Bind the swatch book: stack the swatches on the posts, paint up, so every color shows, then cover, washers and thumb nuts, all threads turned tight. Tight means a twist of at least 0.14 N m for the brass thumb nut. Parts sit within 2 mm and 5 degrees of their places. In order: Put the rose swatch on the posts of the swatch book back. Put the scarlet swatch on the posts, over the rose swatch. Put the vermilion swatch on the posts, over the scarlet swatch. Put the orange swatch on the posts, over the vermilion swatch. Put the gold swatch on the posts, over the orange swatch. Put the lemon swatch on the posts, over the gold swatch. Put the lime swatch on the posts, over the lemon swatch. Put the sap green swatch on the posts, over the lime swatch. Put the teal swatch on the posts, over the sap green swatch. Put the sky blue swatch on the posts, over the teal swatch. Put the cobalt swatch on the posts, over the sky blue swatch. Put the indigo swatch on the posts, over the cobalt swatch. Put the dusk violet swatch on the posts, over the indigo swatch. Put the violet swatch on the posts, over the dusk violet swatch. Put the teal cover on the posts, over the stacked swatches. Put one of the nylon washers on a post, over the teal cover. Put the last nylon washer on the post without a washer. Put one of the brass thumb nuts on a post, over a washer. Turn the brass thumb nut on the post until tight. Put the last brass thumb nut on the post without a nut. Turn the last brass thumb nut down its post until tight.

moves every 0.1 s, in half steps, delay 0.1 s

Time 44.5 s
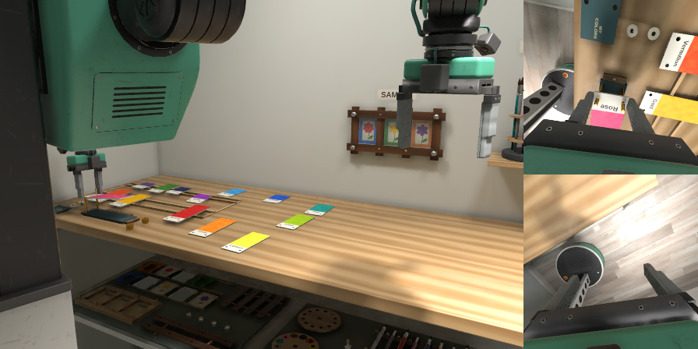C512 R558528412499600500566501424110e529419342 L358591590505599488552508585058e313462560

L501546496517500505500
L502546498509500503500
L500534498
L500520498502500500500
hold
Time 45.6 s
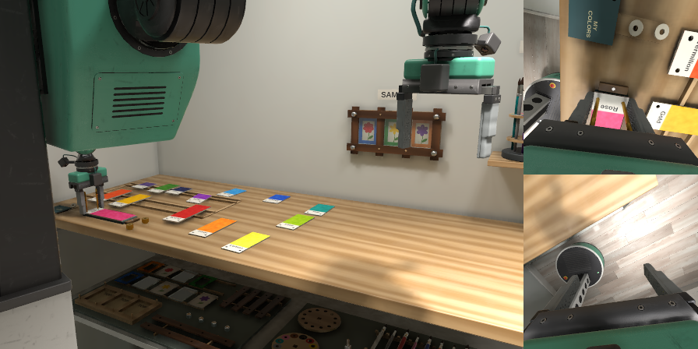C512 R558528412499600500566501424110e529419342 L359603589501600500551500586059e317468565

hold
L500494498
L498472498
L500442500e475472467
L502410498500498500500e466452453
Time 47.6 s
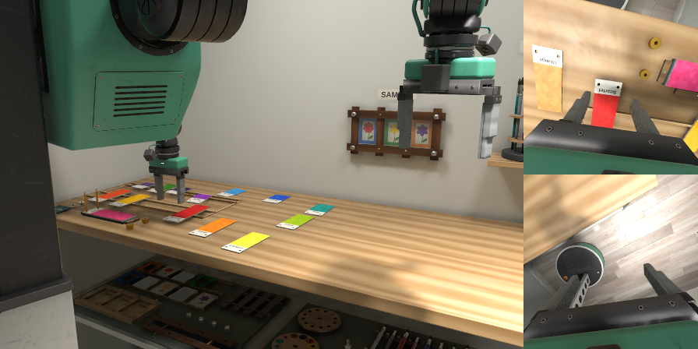C512 R559528412499600500566501424110e529418342 L427589564500600500413500550068e344493583

hold
hold
hold
hold
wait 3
L498520498
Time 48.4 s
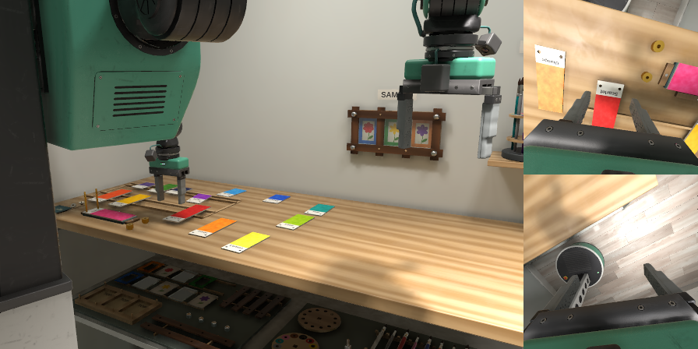C512 R558528412499600500566501424110e529418342 L427589564500600500413500549068e345494583

L497542496
L499554496
L500554498
L500540498
L500524498
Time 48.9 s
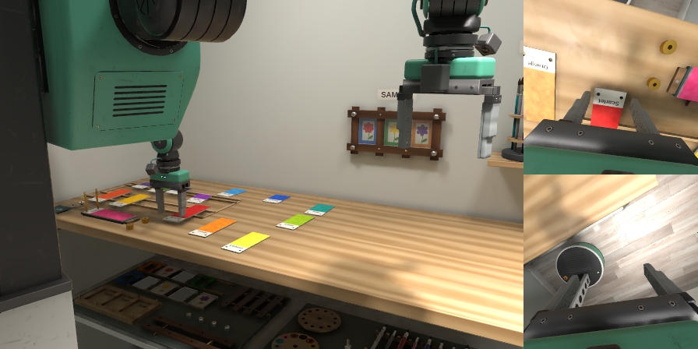C512 R559528412499600500566501424110e529418342 L427600563500600500413500549068e348499584

hold
hold
L498498500
hold
L498498500502500500483
hold
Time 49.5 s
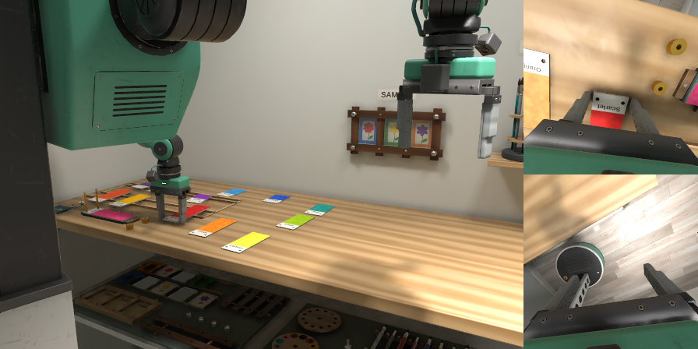C512 R558528412499600500566501424110e529418342 L427603563500600500413500549068e349500584

hold
L500500498
L500496498
L500474498
L498446500500500500490
L493420507500506500500
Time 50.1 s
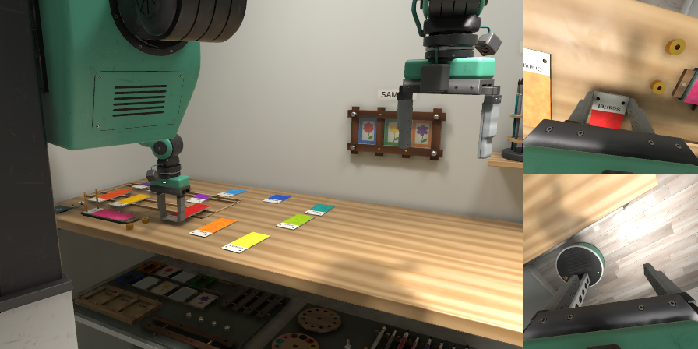C512 R559528412499600500566501424110e529418342 L427601563500600500413500549058e349500584

L486410516500512500500
L482430525500516500500
L478462530498518500500
L480484529500518500500
L479494523500518500500
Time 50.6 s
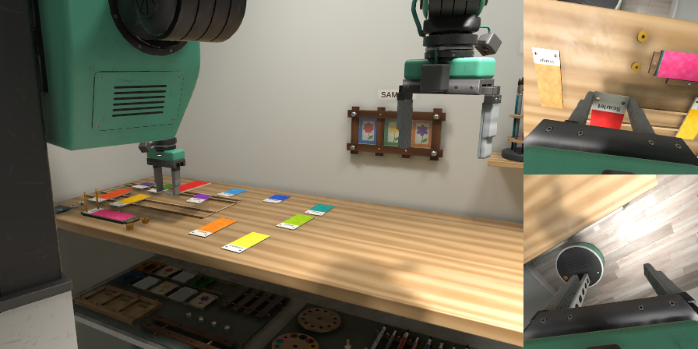C512 R558528412499600500566501424110e529418342 L423583569500600500419500559058e340489582

L461498524500530500500
L434496532498548498500
L410494532495562497500
L393494531495572497500
L387494526495576495500
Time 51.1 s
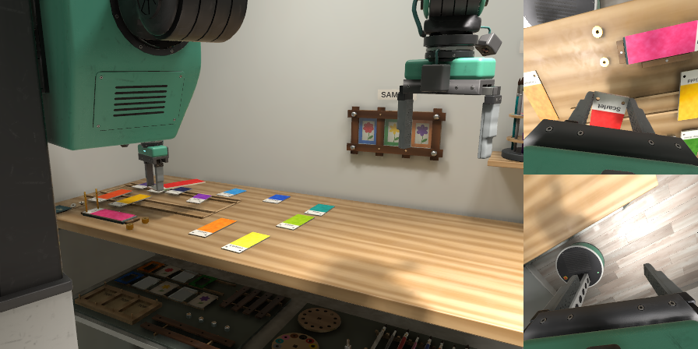C512 R559528412499600500566501424110e529418342 L410582577501600497446503584058e329480575

L386492522495578495500e441442444
L386492520497578494500e449448443
L387492517497578492500e457454446
L387494517497576492500
L395496516497570492500
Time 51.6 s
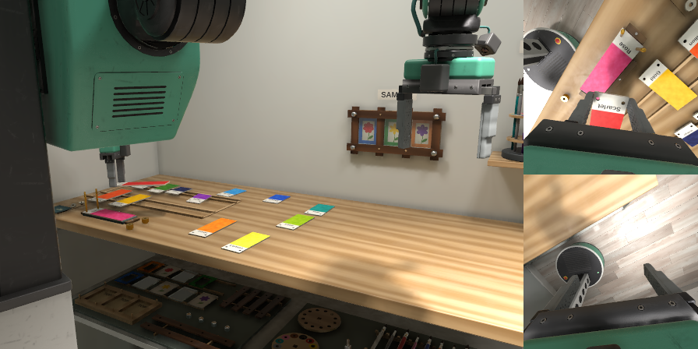C512 R558528412499600500566501424110e529418342 L379580584503600491515509599058e313464561

L419504513497550494500
L449512510499528496500
L475510506
hold
L500498498500502500500
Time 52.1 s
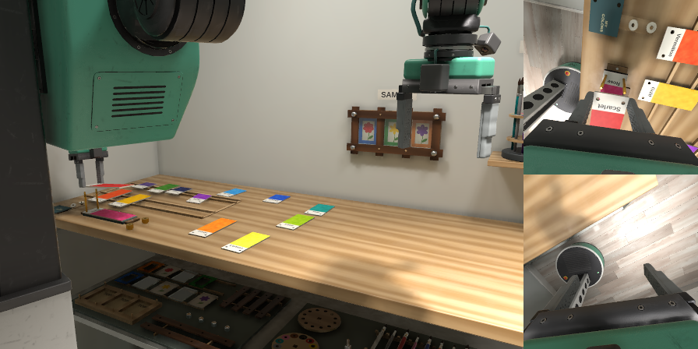C512 R558528412499600500566501424110e529418342 L361582588504599487551509585058e310459555

hold
hold
hold
hold
L502500498
hold
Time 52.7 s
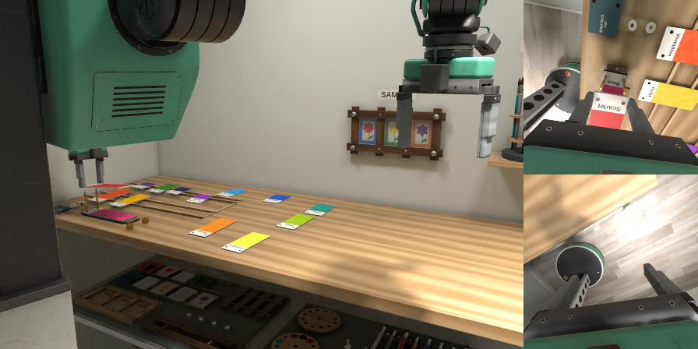C512 R558528412499600500566501424110e529418342 L361582588504599487552509585058e310459555

hold
hold
L498498498
L494502501500498498500
L492504501497498496500
L492504501
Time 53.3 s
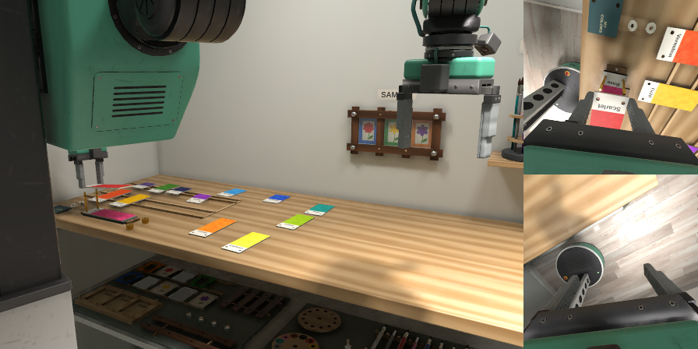C512 R558528412499600500566501424110e529418342 L361583588505599487551509585058e310459555

L492504501
L492504501
L494504501
L496506501
L498508498
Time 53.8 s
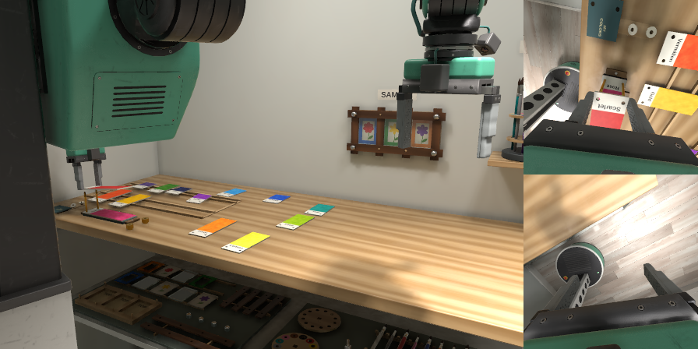C512 R558528412499600500566501424110e529418342 L359584589506599486551509585058e310460556

L500508498
L500508498
L500508498
L500508500
L500510500
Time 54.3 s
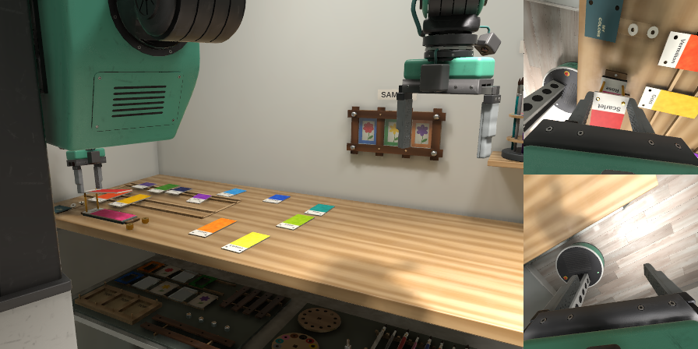C512 R558528412499600500566501424110e529418342 L359587589506599486551509585058e311461557

L498510498
L498508498
L498508498
L500510498
L500508500
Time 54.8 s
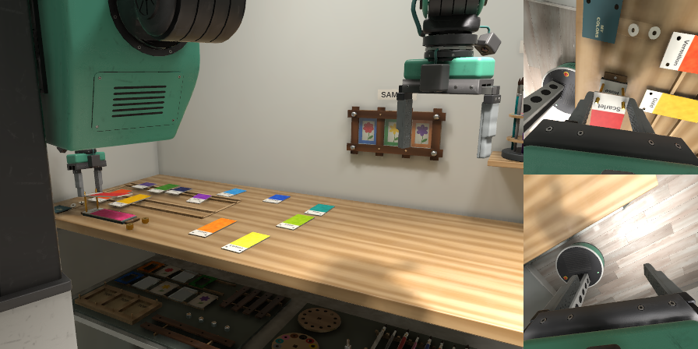C512 R558528412499600500566501424110e529418342 L359590589506599486551509585058e312462559

hold
hold
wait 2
L497516496513498504500
L499534496524500508500
L501542496517500505500
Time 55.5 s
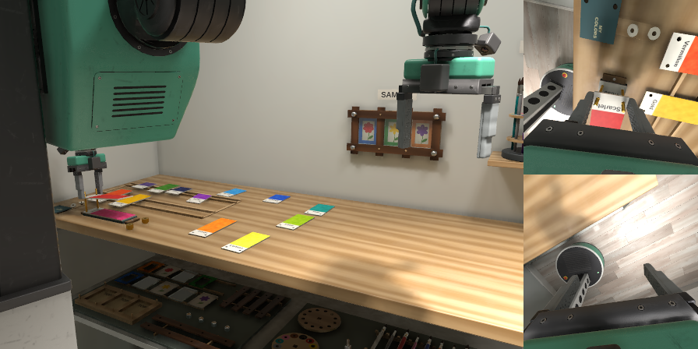C512 R558528412499600500566501424110e529418342 L359592589505599490551507586058e313463560

L501542496509500503500
L500532498
L500518498
L500506498502500500500
hold
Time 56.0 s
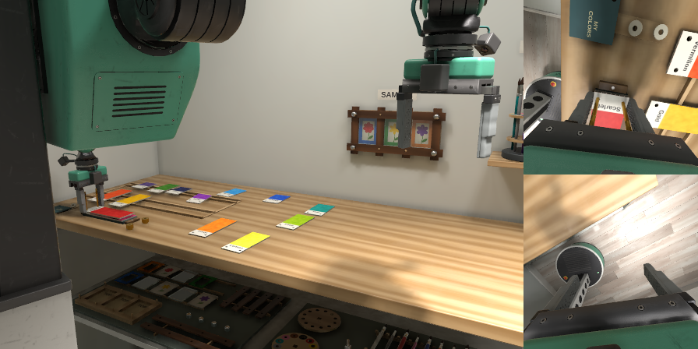C512 R558528412499600500566501424110e529418342 L359602589502600498551501586058e317468564

hold
hold
L500500498500500500511
hold
hold
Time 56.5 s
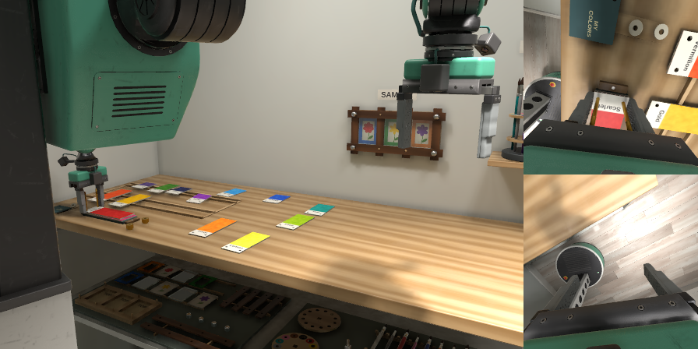C512 R558528412499600500566501424110e529418342 L359602589501600499551500586065e317468565

hold
L498494498
L498474498
L500450498
L500420498e469460456
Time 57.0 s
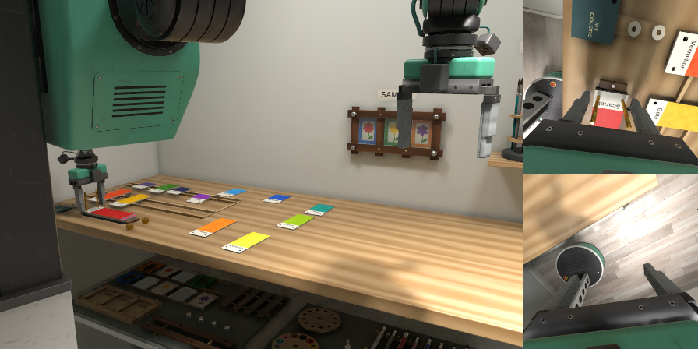C512 R558528412499600500566501424110e529418342 L359599589501600499551500586069e316466564

L498404500500494500500e465454447
L493422517500470500500e473468458
L489454534498446500500
L487486549498432500500
L484508553500426500500
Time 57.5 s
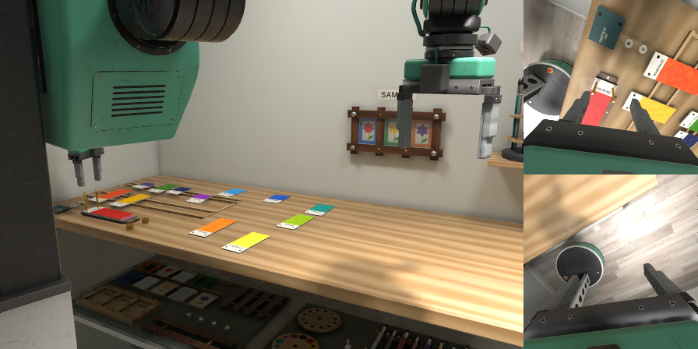C512 R558528412499600500566501424110e529418342 L357581594501600499525500597069e309458554

L484516551500426500500
L483514549500426500500
L483512549500426500500
L485512549502426500500
L485514549502426500500
